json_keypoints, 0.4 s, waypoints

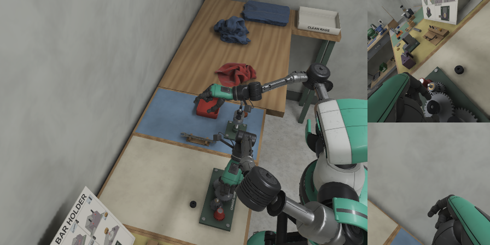R 564 -241 231, 61 10 -79, 78 13 61, 39, tips 15 9 124, 16 84 126, 6 43 74, -10 40 66, -22 40 60. L 401 31 74, 1 0 -100, -16 -99 0, 17, tips 15 -24 124, 15 -70 126, 6 -43 74, -10 -40 66, -21 -39 60. Base. Camera 404 798 1142, 16 -70 -70, -96 -26 4
{"right": {"points": [491.1, -252.8, 326.0, 540.7, -245.1, 213.0, 586.9, -237.4, 249.3], "thumb": [15.2, 9.3, 124.5], "index": [15.6, 83.8, 125.7], "middle": [6.2, 43.3, 73.9], "ring": [-9.9, 40.2, 66.1], "little": [-21.7, 39.5, 59.6]}, "left": {"points": [399.8, 31.3, 194.0, 397.7, 12.6, 74.0, 403.7, 49.4, 74.0], "thumb": [14.8, -24.4, 124.2], "index": [14.9, -70.2, 125.8], "middle": [6.1, -43.2, 74.1], "ring": [-9.7, -40.0, 66.1], "little": [-21.4, -38.9, 59.7]}, "base": [0.0, 0.0, 0.000]}

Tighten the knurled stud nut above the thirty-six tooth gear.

{"right": {"points": [491.4, -253.1, 325.8, 540.8, -245.5, 212.7, 587.2, -237.7, 249.2], "thumb": [15.3, 9.1, 124.4], "middle": [6.3, 44.0, 73.3], "ring": [-9.9, 40.2, 66.2], "little": [-21.5, 39.5, 59.6]}, "left": {"points": [400.1, 30.8, 193.9, 399.2, 20.5, 73.9, 402.5, 40.3, 73.9], "thumb": [15.9, -35.1, 122.4], "index": [16.5, -56.9, 122.7], "middle": [6.1, -43.2, 72.2], "ring": [-9.7, -39.9, 64.1], "little": [-20.8, -38.9, 59.1]}, "base": [0.1, -0.1, 0.000]}
